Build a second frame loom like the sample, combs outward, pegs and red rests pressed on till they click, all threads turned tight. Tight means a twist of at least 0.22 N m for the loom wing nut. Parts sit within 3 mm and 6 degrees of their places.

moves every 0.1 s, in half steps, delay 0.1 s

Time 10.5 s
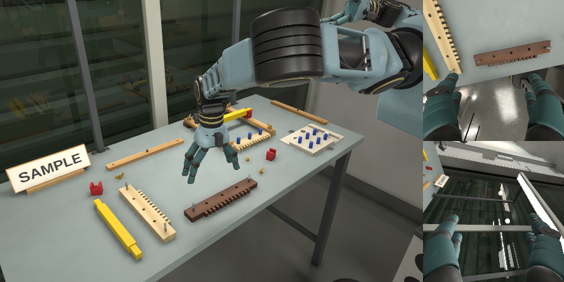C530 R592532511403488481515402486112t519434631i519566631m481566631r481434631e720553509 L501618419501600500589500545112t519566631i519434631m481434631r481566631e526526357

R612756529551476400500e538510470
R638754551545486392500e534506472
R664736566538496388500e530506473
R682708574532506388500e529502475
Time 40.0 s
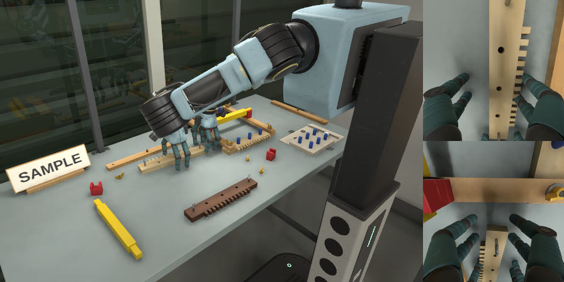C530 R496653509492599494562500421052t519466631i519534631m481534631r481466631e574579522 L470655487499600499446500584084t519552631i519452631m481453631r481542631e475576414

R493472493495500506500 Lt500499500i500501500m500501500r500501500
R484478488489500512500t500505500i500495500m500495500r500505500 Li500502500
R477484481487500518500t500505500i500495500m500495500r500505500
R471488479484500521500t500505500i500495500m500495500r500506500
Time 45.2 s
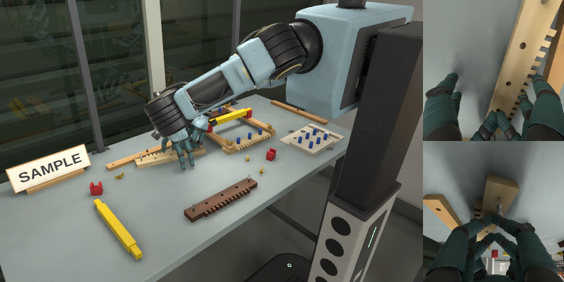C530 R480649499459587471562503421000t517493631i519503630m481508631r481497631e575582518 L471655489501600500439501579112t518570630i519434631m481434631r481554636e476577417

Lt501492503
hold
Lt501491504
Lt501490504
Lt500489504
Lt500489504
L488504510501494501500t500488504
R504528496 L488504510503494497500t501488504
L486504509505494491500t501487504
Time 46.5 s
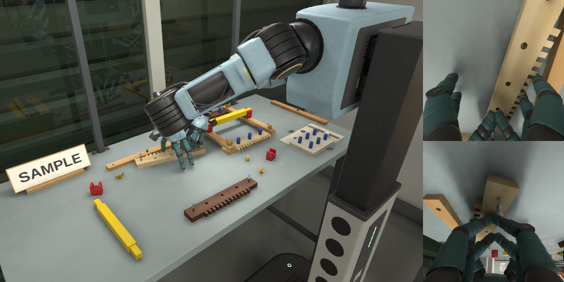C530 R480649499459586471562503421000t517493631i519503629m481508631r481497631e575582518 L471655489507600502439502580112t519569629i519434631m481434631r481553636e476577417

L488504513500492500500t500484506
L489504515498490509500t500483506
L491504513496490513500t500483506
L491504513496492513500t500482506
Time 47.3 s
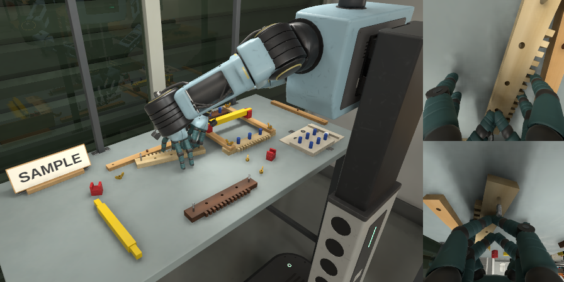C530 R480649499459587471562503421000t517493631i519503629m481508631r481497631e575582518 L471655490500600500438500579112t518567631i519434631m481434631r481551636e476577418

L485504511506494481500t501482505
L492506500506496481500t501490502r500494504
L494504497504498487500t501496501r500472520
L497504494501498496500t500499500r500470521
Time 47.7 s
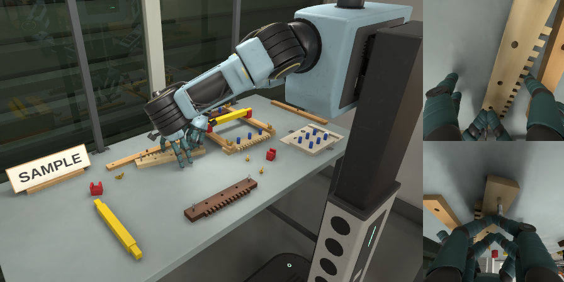C530 R479649499460587470562502421000t517494631i519504629m481508631r481497631e575582518 L469655492509599504437502578105t519555635i519434631m481434631r481598610e476577418

L499506499496498507500t500501500r500480511
L501506499491498516500t500503499r500487506
L501506499488500519500t500504499r500486506
L501506499489500517500t500505498r500485506
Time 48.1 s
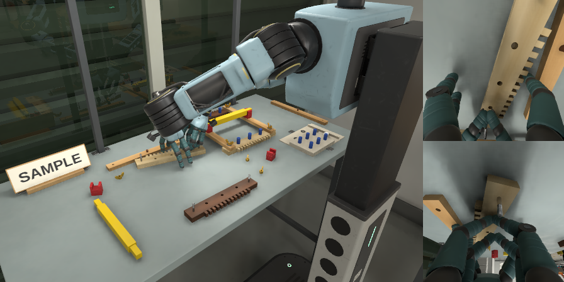C530 R479649499460587470562502421000t517494631i519504629m481508631r481497631e575582518 L469655492507600505437501577107t519557634i519434631m481434631r481576627e476577417

Lt500506498r500484507
L499506499t500506498r500483507
Lr500482507
Lr500482506
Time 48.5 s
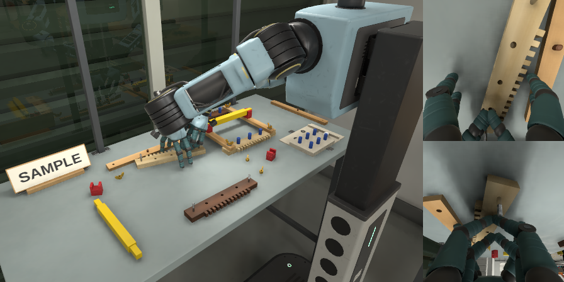C530 R479649499460587470562502421000t517494631i519504629m481508631r481497631e575582518 L469654492498600502437498577112t519564632i519434631m481434631r481572628e476577418

Lr500482506
hold
Lr500484505
hold
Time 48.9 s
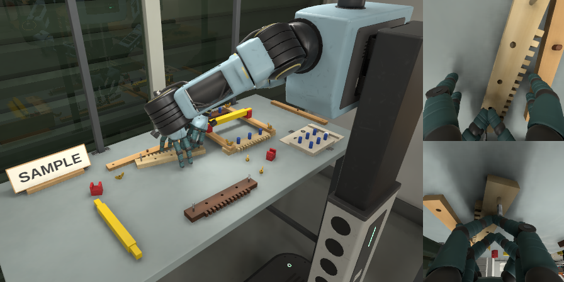C530 R479649499460587471562502421000t517494631i519504629m481508631r481497631e575582518 L469654492498600502437497577112t519566631i519434631m481434631r481567630e476577418

hold
Lr500485505
Lr500485505
hold
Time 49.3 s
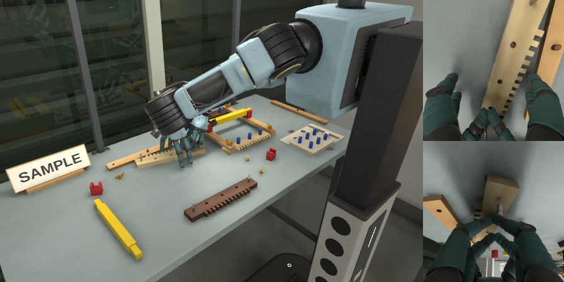C530 R479649499460587471562502421000t517494631i519504629m481508631r481497631e575582518 L469654492498600502437497577112t519565632i519434631m481434631r481566631e476577418

Lt500502499
hold
hold
hold
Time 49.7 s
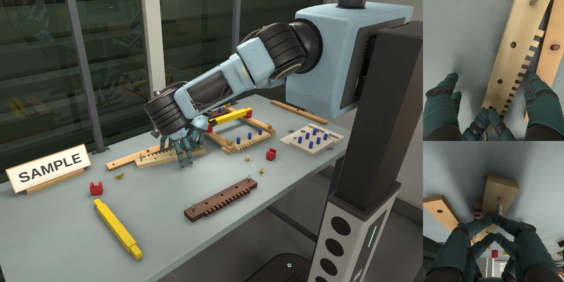C530 R479649499460587471562502421000t517494631i519504629m481508631r481497631e575582518 L469654492498600503437497577112t519565631i519434631m481434631r481564632e476577418

Lr500505498
Lt500496502r500511496
Lr500512496
L499506499t500493503
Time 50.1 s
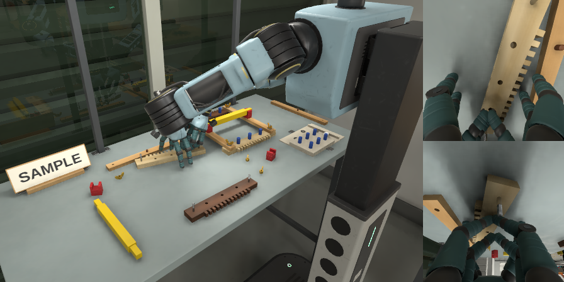C530 R479649499460587470562502421000t517494631i519504629m481508631r481497631e575582518 L469654492498600501437498577112t519571629i519434631m481434631r481560633e476577419

R506530497t502512495i500487494m500485492r500515491 L499504499t500488503i500506500m500506500r500497499
R506524497t502515493i500483491m500480489r500519488 L499498499t500483502i500512500m500512500r500490499
R506514497t502516493r500520488 L499492499i500512500m500512500r500489500
R506504497m500480489 L499486499t500487500i500511499m500511499r500490499
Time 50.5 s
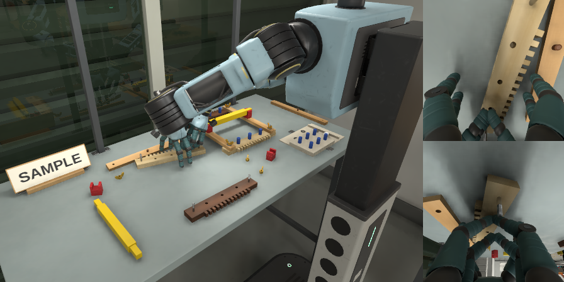C530 R479649499460587470562502421000t517494631i519504629m481507631r481497631e575582518 L469654492498600501437498577108t519563631i519439631m481439632r481560632e476577419

R506490497t501515493 L500480500t499500500i500511500m500511500r500489500
R507476495t501510495i500488494m500485492r500513492 L501484499499502499500t500503500i500512500m500511500r500489500
R506462497t501501499i500498499m500495498r500501498 L501490501500506500500t500497500i500501500m500501500r500499500
R506452500t501495500i500505501m500503500r500493500 L500494503500512500500t500491501i500505501m500504501r500496501
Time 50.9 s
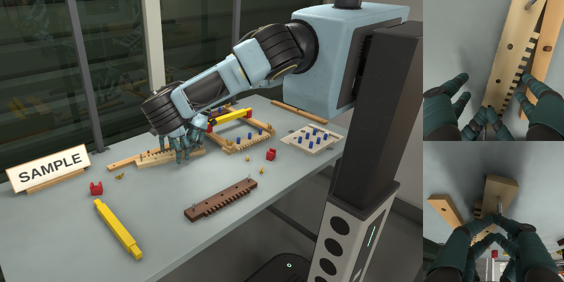C530 R479648498461587470562500421000t518495631i519505630m481507631r481496631e576582521 L468652492500600500437500578086t518556631i519454631m481454631r481546631e475576418

R507446501t501493500i500507501m500505500r500492500 L499498507500516500500t500496500i500504500m500504500r500496500
R513438509503498497500t501483501i500518501m500517501r500482501 L495500509500518500500t500488500i500504500m500504500r500496500
R526432516507494495500t500480500i500520500m500520500r500479500 L493500510500520500500i500504499m500503499r500497499
R554446539511488494500t500485500i500516500m500516500 L495500509500522500500t500499500i500502500
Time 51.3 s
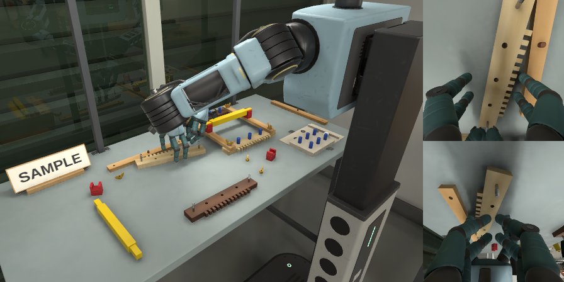C530 R480639499461587470562501421011t519486631i519513631m481513631r481487631e578581525 L468651493500600500443500582075t519548631i519457631m481457632r481543632e475576419

R586468560515482495500e561504567 L495500509500522500500t500496500i500513499m500513499r500487499
R615488581517474496500 L498500509500520500500t500499500i500501500m500501500r500499500
R633498595521466498500r500499500 L499498507500516503500t500492500i500508500m500508500r500492500
R640502601523458499500 L499498504500512503500t500499500i500495500m500496500r500504500
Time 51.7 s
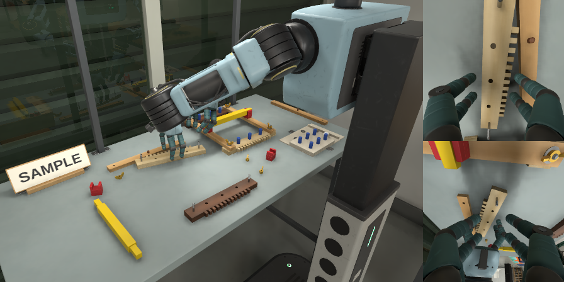C530 R492632507465590474568505427041t519471631i519528631m481528631r481471631e587580536 L466651494500600500454500589060t519541631i519464631m481464631r481536631e475576421

R643502601525450499500 L499500501i500496500
R643502601525446499500 L500502500500504500500
R643502601525444499500 L500504500
R645504603524442498500 L501508499
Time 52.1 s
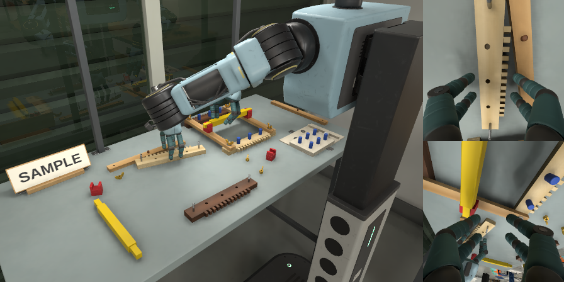C530 R515632525471593479585515449041t519471631i519529631m481529631r481471631e607579549 L466651495499600500459500591062t519540631i519461631m481461631r481539631e475576422

R645502603521442498500 L501512499
R645502603521440498500 L501514499
R643502604521442498500 L501516499
R643504604521440495500 L501520499
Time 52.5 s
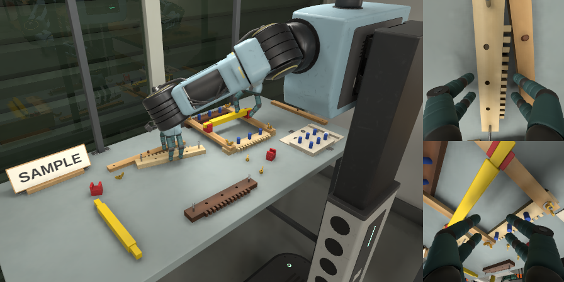C530 R542632545478596484597520486041t519471631i519529631m481529631r481471631e633570556 L466653495499600500459499591063t519539631i519460631m481460631r481540631e475576422

R640504604520440493500 L501522499t500494500i500506500m500506500r500494500
R640502604520440493500 Lt500498500i500502500m500502500r500498500
R638502604517442494500 Lt500493500i500510499m500510499r500490499
R638502604517444494500 Lt500488499i500517497m500518497r500483497
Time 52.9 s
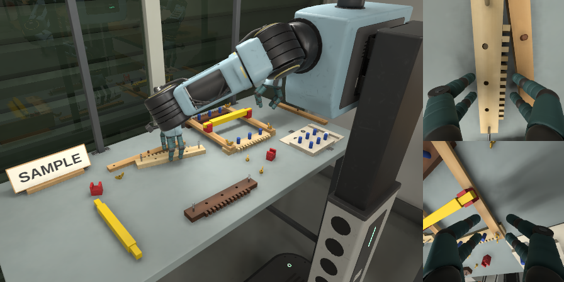C530 R564633560484598488597518518041t519471631i519529631m481529631r481471631e646564555 L466653496497600502459497591058t519538630i519463631m481463631r481537631e476576422

R638500602515446492500 Lt499484498i500523495m500523495r500477495
R638500602514450491500 Lm500518496r500482496
R634500596514458488500 Lr500480496
R618510584511468488500 Lt500491499
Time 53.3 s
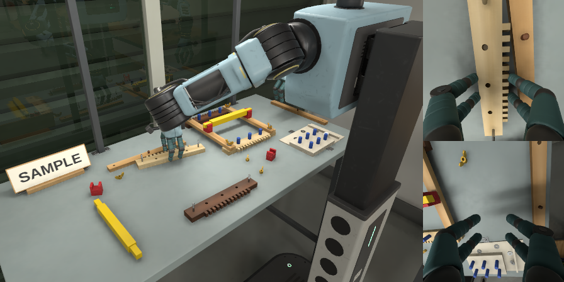C530 R587633579491599493586512549041t519471631i519529631m481529631r481471631e659557552 L466654496498600501459499591046t518531630i519469630m481471630r481532630e476577423

R595522568511476488500
R561546543509484490500
R532564521
R512566505505496494500
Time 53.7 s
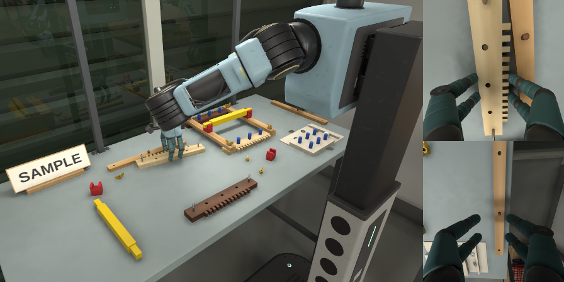C530 R605637592497600497578504563041t519471631i519529631m481529631r481471631e663554550 L466654496499600500459499591046t518531630i519469630m481471630r481532630e476577423

R501554501
R499532499
hold
hold
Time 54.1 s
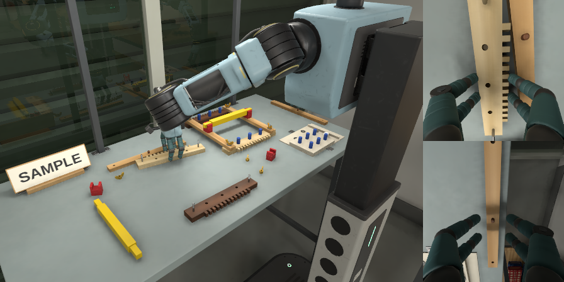C530 R607647593500600499577501564041t519471631i519529631m481529631r481471631e661558550 L466654496499600500459499591046t518531630i519469630m481471630r481532630e476577423

hold
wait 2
R496498496
R494498495
R493498496
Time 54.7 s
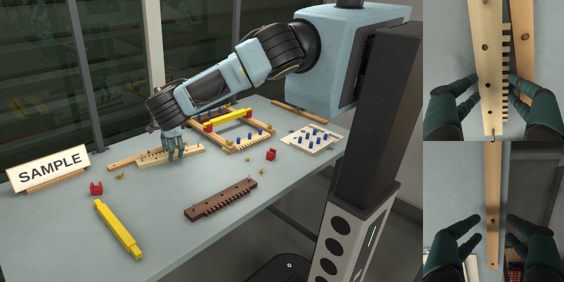C530 R607647593500600500577500564041t519471631i519529631m481529631r481471631e661558550 L466654496499600500459499591046t518531630i519469630m481471630r481532630e476577423

hold
R497498497
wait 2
L501504496
L501500493
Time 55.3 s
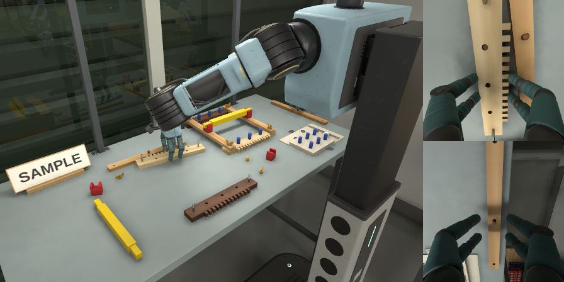C530 R606647592500600500577500564041t519471631i519529631m481529631r481471631e660558550 L466654496499600500459499591046t518531630i519469630m481471630r481532630e476577423

L504498490499494499500
L508498485500486500500
L513500480500476500500
L516500474500470500500
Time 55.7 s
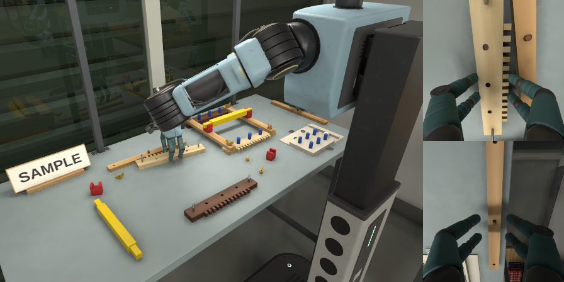C530 R606647593500600500577500564041t519471631i519529631m481529631r481471631e660558550 L467654494499600500455500589046t518531630i519469630m481470630r481532630e476577421

L514500475500470500500
L512500478500476500500
L507502487499484499500t500490498i499517497m499516497r499481496
L504504493
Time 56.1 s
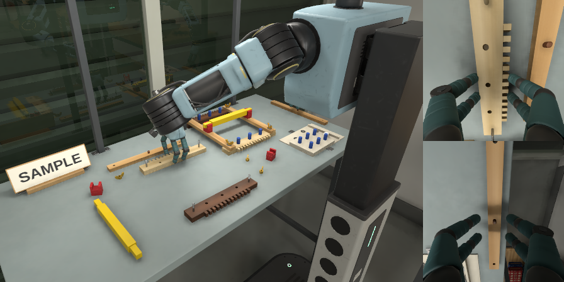C530 R606647592500600500577500564041t519471631i519529631m481529631r481471631e660558550 L469654491499600500442499582046t518531630i519469630m481470630r481532630e476577418

hold
Li499518496m499517496r499481496
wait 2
L501502499501502501500
L503500497
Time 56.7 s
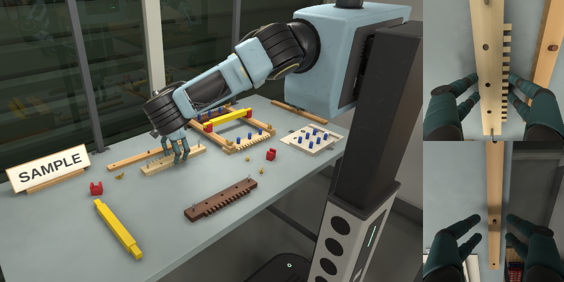C530 R606647592500600500577500564041t519471631i519529631m481529631r481471631e660558550 L469654490499600500440500580046t518531630i519469631m481470630r481532630e476577417

L503500497501502501500
hold
hold
L500500497501502501500
L498500496
